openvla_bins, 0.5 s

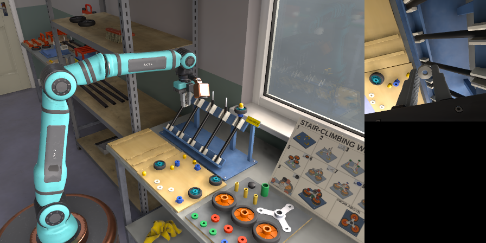R 18 -87 1571, 2 87 49, 80 -31 52, 22. Base. Camera 924, -2 -87 -49

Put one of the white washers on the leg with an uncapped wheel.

140 49 180 128 128 128 27 128 128 128
